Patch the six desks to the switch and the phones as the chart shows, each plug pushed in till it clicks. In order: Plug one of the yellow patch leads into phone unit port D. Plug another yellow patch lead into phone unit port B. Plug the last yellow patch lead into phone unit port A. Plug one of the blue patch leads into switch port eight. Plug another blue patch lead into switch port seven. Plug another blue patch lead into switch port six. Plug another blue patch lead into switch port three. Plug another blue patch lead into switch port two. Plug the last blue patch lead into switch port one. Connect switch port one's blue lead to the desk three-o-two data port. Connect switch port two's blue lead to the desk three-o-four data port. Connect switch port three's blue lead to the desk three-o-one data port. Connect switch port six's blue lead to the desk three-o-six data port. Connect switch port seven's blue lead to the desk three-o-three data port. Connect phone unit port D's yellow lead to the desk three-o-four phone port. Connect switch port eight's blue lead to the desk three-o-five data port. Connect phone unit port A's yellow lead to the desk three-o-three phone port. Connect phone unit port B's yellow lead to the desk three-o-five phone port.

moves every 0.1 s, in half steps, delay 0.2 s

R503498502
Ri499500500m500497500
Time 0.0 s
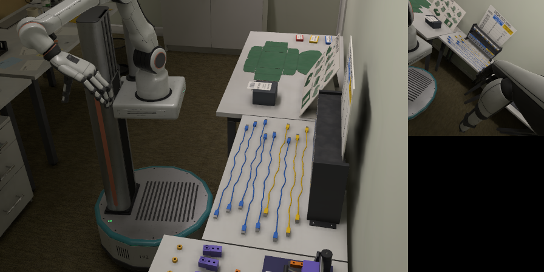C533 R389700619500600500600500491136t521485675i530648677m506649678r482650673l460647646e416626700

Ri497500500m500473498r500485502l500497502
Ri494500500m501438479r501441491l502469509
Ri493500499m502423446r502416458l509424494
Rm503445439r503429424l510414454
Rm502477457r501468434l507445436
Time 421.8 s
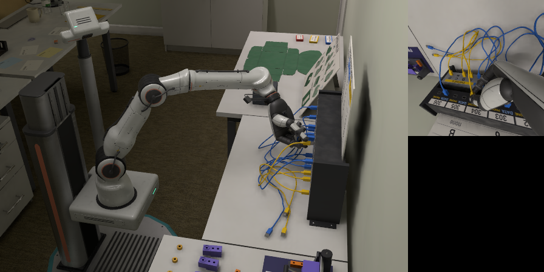C533 R584738599560502420502600505000t521554676i523581679m509564589r486561579l469560572e447701633

hold
hold
R504496493
R507496493
R509496494
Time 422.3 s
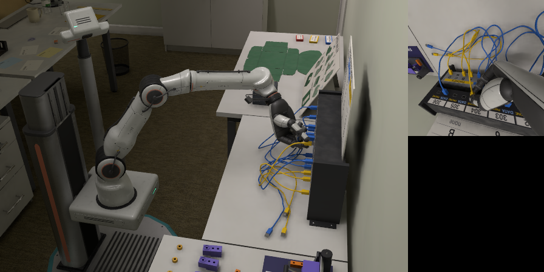C533 R585738599560502420502600505000t522554676i523581679m509564589r486561579l469560572e448702634

R509496494
hold
hold
hold
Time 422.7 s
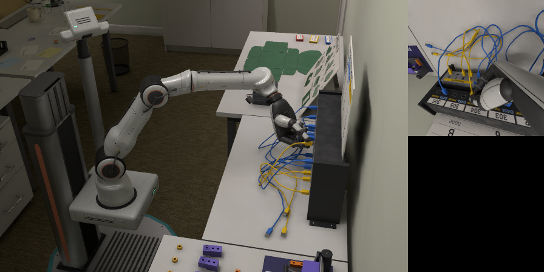C533 R586738598560502420502600505000t522554676i523581678m509564589r486561579l469560572e449702634

R502496494i503479492r500500501
Rt501514495i503485494m500500503r500499502l501499502
Rt500502499i501497498m500499506r500497509l501497507
Rt499494500i499505500m499498513r500499509l502495509
Rt499492500i499506500m499499508r500498506l501497509
Rt499492500i499505500m500500506r500500503l500499507
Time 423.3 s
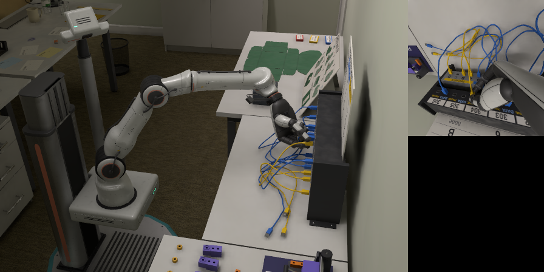C533 R586738598560502420502600505000t522553676i523582678m509563593r486559585l469557577e449702634

Rt500496501i499503500m500500507r500500503l500500505
Rt500500501m500501507r500500503l500501505
R498500496t500501500m499501508r500500503l501501503
R490500496497502501500m499502507r500499502
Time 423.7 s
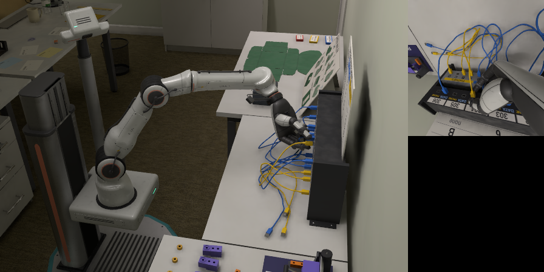C533 R586738598560502420503600505009t521545677i522588678m509561603r486558591l470555585e449702633

R481502497496504502500t500504500i500496500m500501503r500499502l500500499
R475502498493504503500t500505500i500498499m500501499r500499501l500500498
R475502498493502503500i500498499
R484500499t500505500m500500498
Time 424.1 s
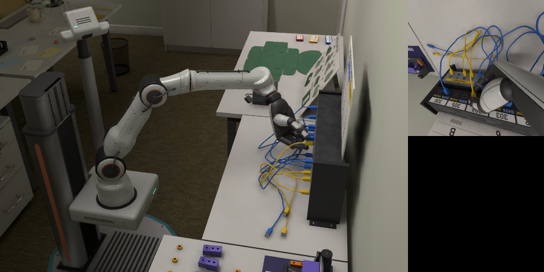C533 R584738598559502420502600503007t521548677i522589679m509562608r486557594l470556587e448702633

Rt500504500l500500499
R498500499500502500500t500504500
Rt500505500
Rt500504500
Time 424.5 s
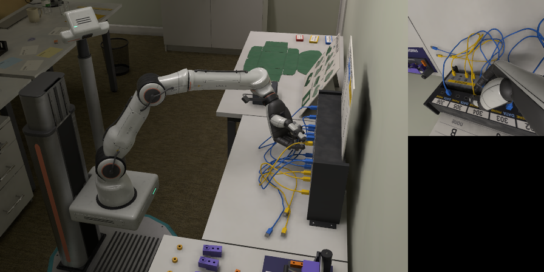C533 R581738598559500419501600501000t521554677i522587678m509562606r486557594l470556585e446700634

Rt500504500
Rt500503499i500498500
Rt500509497i501491498m500500496r500500497l501500497
Rt501516494i502485496m500499495r500500496l501500496
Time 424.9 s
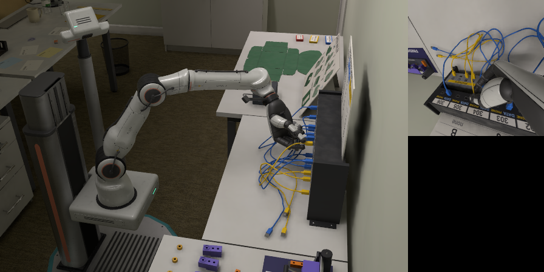C533 R581738598559500419501600501000t522557677i522587678m509562606r486557594l470556585e446701634

Rt502519492i503483494m500500495r500500496l501501496
Rt502519493m500500495r500500496l501501496
Rm500500496r500500496l501501496
Rm500500496r500501496
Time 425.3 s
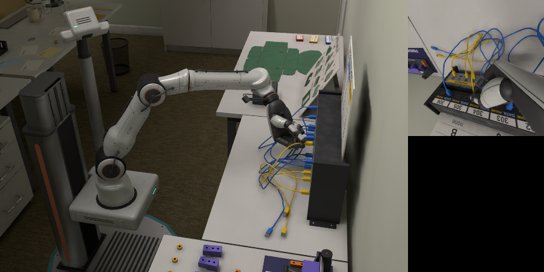C533 R581738598559500419501600501000t521559676i523581677m509562600r486557590l470556581e446701634

Rm500500496r500501496l500501497
Rm500500496r500501496l500501497
Rm500500496r499501496l500501497
Rm500500496r499501497l500501497
